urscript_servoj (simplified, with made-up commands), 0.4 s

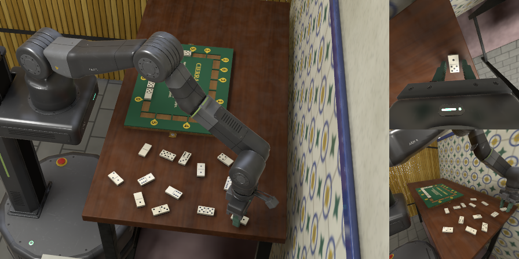R joints 20 75 42 0 62 0, 694 -305 18, 0 0 -100, -35 -94 0, 38. Torso joints 480. Base. Camera 659 -1175 1373, -8 66 -75, 99 13 1
servoj([0.3549, 1.3176, 0.7417, -0.0037, 1.0798, 0.0004])
rq_move(167)
set_torso([0.480])
set_base([0.000, 0.000, 0.0000])

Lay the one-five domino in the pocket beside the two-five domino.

servoj([0.3541, 1.3196, 0.7387, -0.0030, 1.0824, 0.0008])
rq_move(220)
set_base([0.000, 0.000, 0.0003])
